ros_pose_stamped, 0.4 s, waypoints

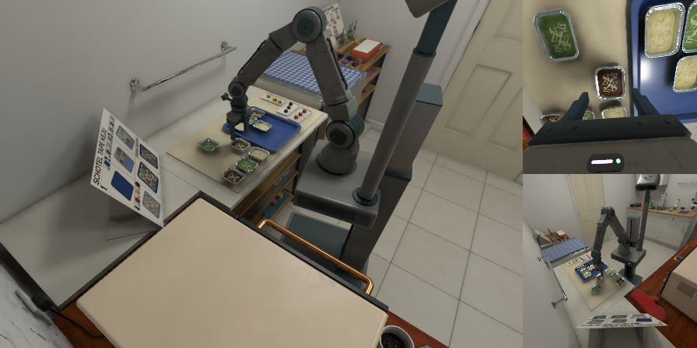R 499 -7 96, 0 0 -100, -27 -96 0, 79. Base. Camera 26 967 872, 25 -68 -69, -93 -38 3
pose: {position: {x: 0.4987, y: -0.0067, z: 0.0956}, orientation: {x: 0.991, y: -0.136, z: 0.001, w: 0.002}}
gripper: {position: 0.0788}
base: {forward: 0.0000, left: 0.0000, turn_left: 0.000}

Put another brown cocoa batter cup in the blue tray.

pose: {position: {x: 0.5006, y: -0.0090, z: 0.0400}, orientation: {x: 0.991, y: -0.136, z: -0.003, w: 0.003}}
gripper: {position: 0.0758}
base: {forward: -0.0001, left: 0.0000, turn_left: 0.000}
